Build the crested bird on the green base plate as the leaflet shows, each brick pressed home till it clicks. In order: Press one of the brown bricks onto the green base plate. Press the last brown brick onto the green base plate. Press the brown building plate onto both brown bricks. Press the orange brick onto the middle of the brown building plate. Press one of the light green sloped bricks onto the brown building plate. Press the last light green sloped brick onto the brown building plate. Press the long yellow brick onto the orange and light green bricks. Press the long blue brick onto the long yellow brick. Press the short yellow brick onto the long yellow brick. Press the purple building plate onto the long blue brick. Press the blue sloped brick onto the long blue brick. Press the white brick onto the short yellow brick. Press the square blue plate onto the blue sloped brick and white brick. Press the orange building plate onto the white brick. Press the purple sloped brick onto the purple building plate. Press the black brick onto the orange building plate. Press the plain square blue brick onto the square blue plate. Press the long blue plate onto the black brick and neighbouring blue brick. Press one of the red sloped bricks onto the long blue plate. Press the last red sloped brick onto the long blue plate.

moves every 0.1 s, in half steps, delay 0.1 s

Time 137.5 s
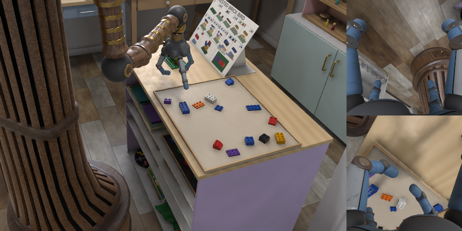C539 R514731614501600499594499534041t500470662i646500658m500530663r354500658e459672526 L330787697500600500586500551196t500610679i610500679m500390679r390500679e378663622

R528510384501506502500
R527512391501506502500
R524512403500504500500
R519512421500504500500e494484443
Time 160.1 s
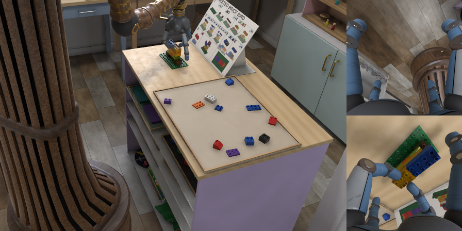C539 R515730678500600500590500545025t500478662i616500677m500522663r385500677e460658589 L330787697500600500586500551196t500610679i610500679m500390679r390500679e378663622

R500524496
R501520497
R501520497
hold
hold
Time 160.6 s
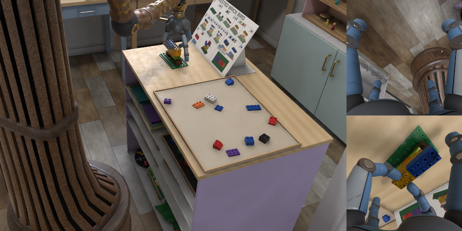C539 R515731678500600501590500544025t500477661i616500677m500522662r385500677e460658589 L330787697500600500586500551196t500610679i610500679m500390679r390500679e378663622

R500512496t500508495m500487492
R500504496t500501500m500499500
R500498496t500499500m500501500
R500494496t500498500m500502500
Rt500497500m500503500
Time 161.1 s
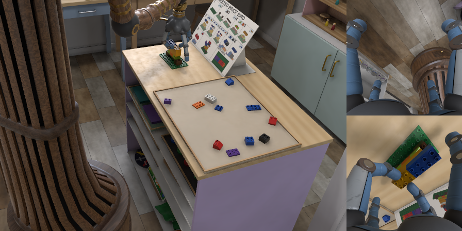C539 R515731678500600501590500544026t500477662i616500677m500522662r385500677e460659589 L330787698500600500586500551196t500610679i610500679m500390679r390500679e378663622

Rt500495500i507500497m500506500r493500497
Rt500495501i517500491m500507501r485500492
R499498498t500496501i517500490r478500488
R499496498t500497501i516500489r483500490
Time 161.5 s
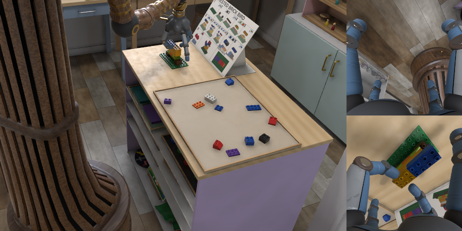C539 R515730678500600501590500544038t500471662i627500672m500529662r375500672e460659588 L330787697500600500586500551196t500610679i610500679m500390679r390500679e378663622

R501488497t500497500i515500489m500502500r487500491
R500476496t500498500r491500492
R497460493500498500500i507500494r493500494
R491450484500496500500i503500497r495500496
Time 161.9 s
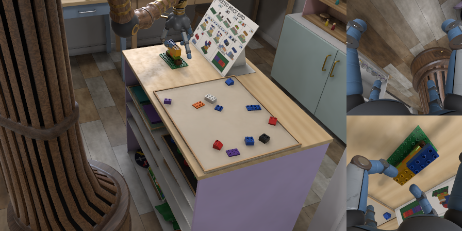C539 R515725678500600501590500544043t500468663i644500660m500531663r357500660e460659588 L330787698500600500586500551196t500610679i610500679m500390679r390500679e378663622

R476456458500494500500i502500498
R468472429500490500500
R486492401500486500500
R510508383498484501500
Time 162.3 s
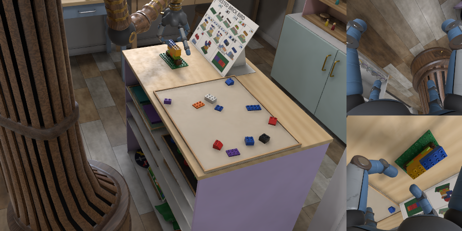C539 R510718667501600502587499550043t500468663i646500658m500531663r354500658e458663579 L330787698500600500586500551196t500610679i610500679m500390679r390500679e378663622

R529514377499482503500
R539514379499480503500
R544514379498478501500
R547512382498476501500
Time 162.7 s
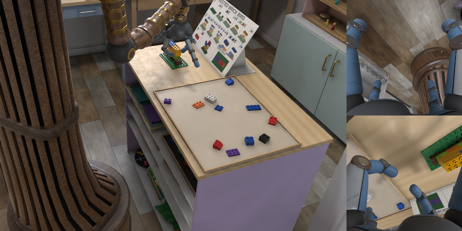C539 R518721637500600502577499564043t500468663i646500657m500531663r354500658e459671552 L330787697500600500586500551196t500610679i610500679m500390679r390500679e378663622

R548512384498476501500
R548512384497474499500
R548510384497474499500
R548510384498474501500
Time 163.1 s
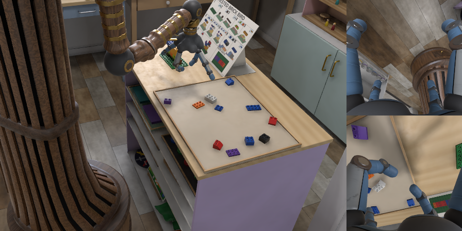C539 R528724615500600501564499577043t500468663i646500657m500531663r354500658e459672540 L330787697500600500586500551196t500610679i610500679m500390679r390500679e378663622

R548512384500474500500e500498438
R546512384499472498500e502496437
R546510384499472498500
R546510384500474500500
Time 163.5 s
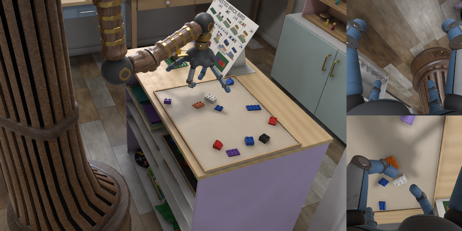C539 R538726589500600501546499589043t500468663i646500657m500531663r354500658e459672525 L330787697500600500586500551196t500610679i610500679m500390679r390500679e378663622

R546510384497474499500
R546510384497474499500
R547510386499476498500e502494466
R546512384499476498500
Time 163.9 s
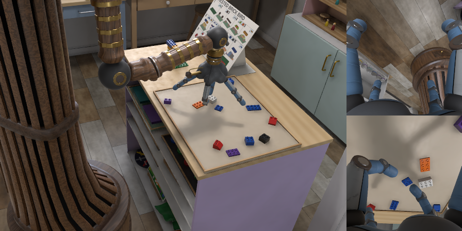C539 R549729564499600500527500596043t500468663i646500657m500531663r354500658e458670516 L330787697500600500586500551196t500610679i610500679m500390679r390500679e378663622

R546510384499476498500
R544510385499478498500
R545510387499480498500e516494482
R545512387499482498500e523492474
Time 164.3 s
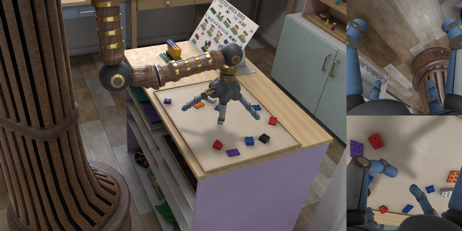C539 R560731538499600501510499600043t500468663i646500657m500531663r354500658e460669510 L330787697500600500586500551196t500610679i610500679m500390679r390500679e378663622

R541512398499484498500e525488464
R536512411498488496500
R530514427498492496500
R523514443499494498500
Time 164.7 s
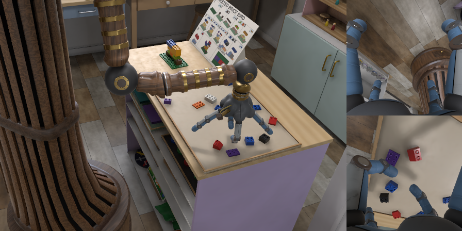C539 R569734516499600501498499600043t500468663i646500657m500531663r354500658e465667503 L330787697500600500586500551196t500610679i610500679m500390679r390500679e378663622

R513514461499496498500
R508512474
R502510486
R499506494
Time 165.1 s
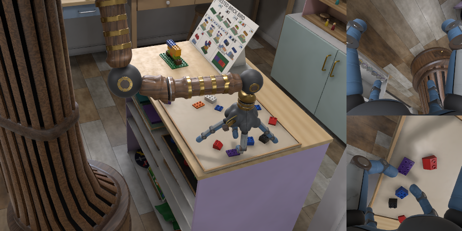C539 R572738509499600501496499600043t500468663i646500657m500531663r354500658e469664497 L330787697500600500586500551196t500610679i610500679m500390679r390500679e378663622

R499504498
hold
R497498499
hold
hold
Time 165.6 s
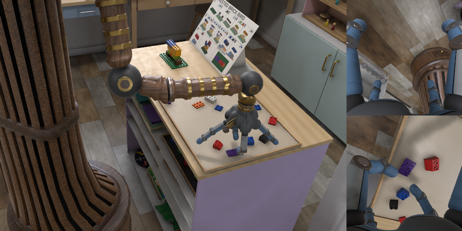C539 R572739508500600500496500600043t500468663i646500657m500531663r354500658e469664496 L330787697500600500586500551196t500610679i610500679m500390679r390500679e378663622

hold
R496498502
R495498502
hold
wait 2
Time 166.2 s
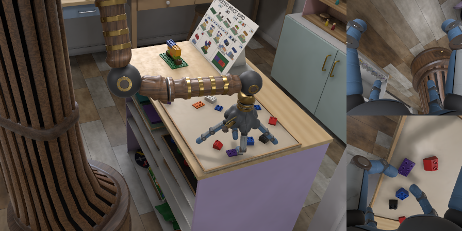C539 R572739509500600500496500600043t500468663i646500657m500531663r354500658e468664497 L330787697500600500586500551196t500610679i610500679m500390679r390500679e378663622

R497514499
R497530499
R498536501e503504512
R498536501
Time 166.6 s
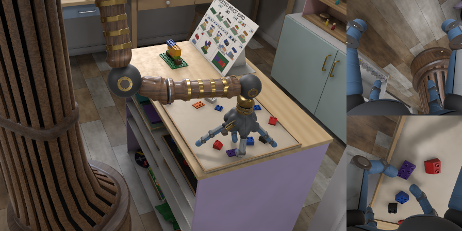C539 R572743508500600500496500600043t500468663i646500657m500531663r354500658e469664497 L330787697500600500586500551196t500610679i610500679m500390679r390500679e378663622

R498526501t500503499i499500501m500497499r502500501
R496514500t500502500i501500500m500499500r500500499
R495504504t500503499i499500501m500496498r501500501
R495500509t500500501i500500499m500500501r498500499
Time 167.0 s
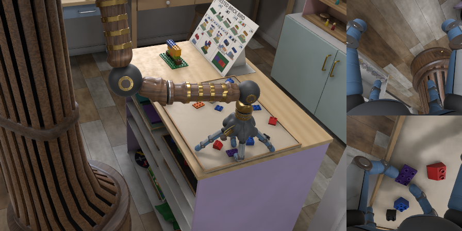C539 R572749509500600500496500600040t500470662i647500657m500530662r355500658e469665499 L330787697500600500586500551196t500610679i610500679m500390679r390500679e378663622

R495498513
R493498514i505500496
R492498517i505500496
R490496518
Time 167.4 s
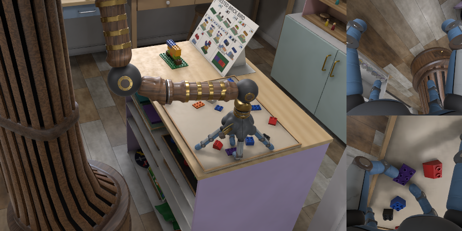C539 R571749512500600500496500600040t500470663i643500660m500530663r354500657e468665500 L330787697500600500586500551196t500610679i610500679m500390679r390500679e378663622

R492496517i502500498
R493498514
R495500509
R497498503
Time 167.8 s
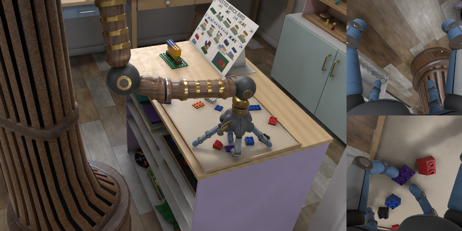C539 R570749516500600500496500600040t500470663i646500658m500530663r354500657e467666502 L330787697500600500586500551196t500610679i610500679m500390679r390500679e378663622

hold
R497498499
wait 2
R500498496500498500500
R503498492500496500500
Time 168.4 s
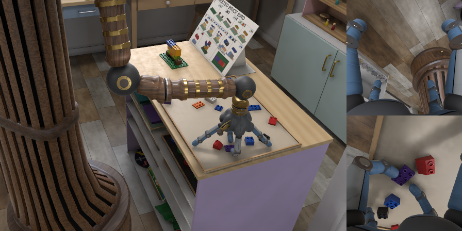C539 R570749516500600500496500600040t500470663i646500658m500530663r354500657e467666502 L330787697500600500586500551196t500610679i610500679m500390679r390500679e378663622

R505500491
R504502494500498500500
R501502497
R497502499
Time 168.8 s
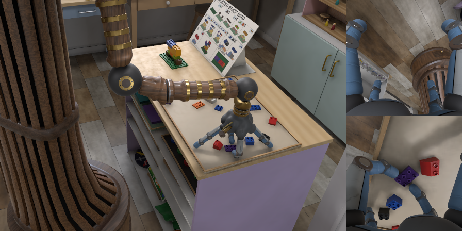C539 R571750514500600500493500600040t500470663i646500658m500530663r354500657e469665500 L330787697500600500586500551196t500610679i610500679m500390679r390500679e378663622

hold
hold
hold
Rt500506500m500494500
Rt500511500m500489500
